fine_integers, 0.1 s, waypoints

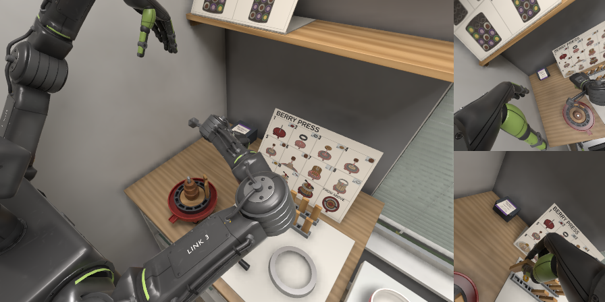R 587 -90 1074, 1 -5 -100, 100 -1 1, 0, tips 15 35 124, 16 55 125, 6 45 63, -10 42 56, -22 41 51. L 500 93 1439, -22 -3 -97, -97 -9 23, 96, tips 15 12 123, 21 -106 124, 4 -106 125, -13 -107 122, -28 -104 102. Base. Camera 107 -417 1651, 58 43 -69, 58 -81 -2
58745,-9034,107396,22049,21803,-422,0,1539,3546,12423,1630,5547,12548,645,4488,6268,-970,4188,5600,-2189,4127,5078,49959,9280,143948,21826,-19969,-2154,9600,1509,1198,12309,2111,-10565,12424,396,-10619,12530,-1255,-10691,12154,-2815,-10436,10223,0,0,0

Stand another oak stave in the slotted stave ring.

54437,-4494,112089,22133,21778,-474,0,1619,4599,12060,1789,4542,12202,643,4484,6247,-1067,4367,5516,-2154,4126,5066,50013,9230,143935,21773,-20055,-2211,9600,1505,1195,12310,2112,-10563,12425,396,-10616,12531,-1257,-10692,12153,-2817,-10435,10224,-4,16,-1
